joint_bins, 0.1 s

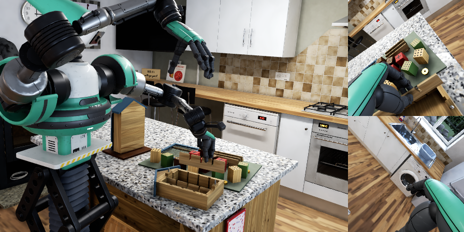R joints 121 22 -78 94 -96 100 -109, 431 7 525, 0 0 -100, 100 0 0, 96, tips 15 -12 123, 21 106 124, 4 106 125, -13 107 122, -28 104 102. L joints 47 66 -61 121 42 -116 133, 377 348 150, 2 2 -100, -5 -100 -2, 1, tips 15 -39 124, 23 -55 125, 6 -55 125, -10 -42 56, -22 -42 51. Torso joints 404. Base. Camera 797 -815 608, -43 87 -23, 89 45 5

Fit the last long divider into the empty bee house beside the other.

128 128 128 128 128 128 128 255 128 128 128 128 128 128 128 128 128 128 128 128 128 128 128 131 127 119 130 128 129 135 0 128 128 128 128 128 128 128 128 128 128 128 128 128 128 128 128 128 128 128
